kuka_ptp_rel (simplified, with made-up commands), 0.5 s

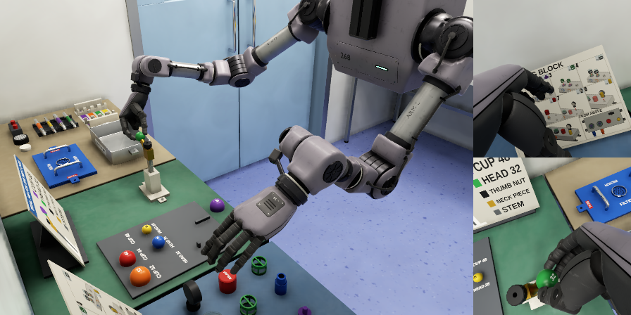R joints 23 42 80 58 -82 49, 552 -478 200, 0 70 -71, 71 -50 -49, 22, tips 15 28 124, 22 66 125, 5 64 125, -12 43 56, -28 40 51. L joints 27 -6 102 0 -73 13, 646 207 285, 31 -25 -92, -95 -17 -28, 96, tips 15 12 123, 26 -105 124, 5 -106 125, -16 -106 122, -40 -102 103. Torso joints 588. Base. Camera 964 692 819, -48 -71 -51, -82 57 -1

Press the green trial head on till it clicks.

R: PTP_REL {A1 -0.88, A2 -0.64, A3 1.18, A4 -0.64, A5 0.26, A6 0.81}
R: GRIP(7.3)
R: SET_thumb({thumb_x 0.1, thumb_y 4.9, thumb_z -3.9})
R: SET_index({index_x 0.0, index_y -2.6, index_z -1.2})
R: SET_middle({middle_x 0.0, middle_y -2.7, middle_z -1.5})
L: PTP_REL {A1 -0.02, A2 0.08, A3 0.10, A4 0.05, A5 -0.10, A6 0.00}
